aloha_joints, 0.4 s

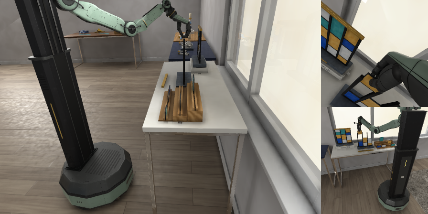R joints -49 57 61 -25 -85 34, 660 556 1144, 8 1 -100, 98 17 8, 1, tips 20 45 148, 27 65 150, 5 65 149, -16 64 145. Torso joints 710. Base. Camera 876 -1089 1381, -23 86 -46, 97 23 -5
[-0.858, 0.993, 1.073, -0.441, -1.478, 0.589, 0.01, 0.020, 0.045, 0.148, 0.027, 0.065, 0.150, 0.005, 0.065, 0.149, -0.016, 0.064, 0.145, 0.710, 0.000, 0.000, 0.000]

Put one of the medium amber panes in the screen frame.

[-0.859, 0.911, 0.984, -0.459, -1.326, 0.672, 0.00, 0.020, 0.061, 0.143, 0.027, 0.055, 0.146, 0.005, 0.062, 0.148, -0.016, 0.063, 0.145, 0.710, 0.000, 0.000, 0.000]
